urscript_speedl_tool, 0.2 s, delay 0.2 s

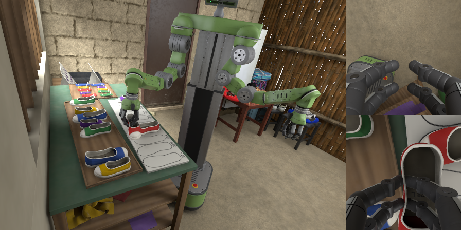R -170 518 887, -9 100 4, 91 6 40, 0, tips 19 -6 146, 18 7 145, -18 7 145, -18 -5 146. L 728 490 904, 1 100 0, -10 0 -99, 12, tips 18 15 147, 18 -14 147, -18 -14 147, -18 14 147. Base. Camera 1420, 6 44 89, 99 -13 0

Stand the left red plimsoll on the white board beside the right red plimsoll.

speedl(in_tool([0.047, 0.131, -0.005, -0.11, 0.11, 1.45]), a=5) # right
rq_move(255) # right
set_thumb([0.000, 0.000, 0.000]) # right
set_index([0.000, 0.000, 0.000]) # right
set_middle([0.000, 0.000, 0.000]) # right
set_ring([0.000, 0.000, 0.000]) # right
speedl(in_tool([0.000, 0.000, 0.000, 0.00, 0.00, 0.00]), a=5) # left
rq_move(229) # left
set_thumb([0.000, 0.000, 0.000]) # left
set_index([0.000, 0.000, 0.000]) # left
set_middle([0.000, 0.000, 0.000]) # left
set_ring([0.000, 0.000, 0.000]) # left
set_base([0.000, 0.000, 0.00])
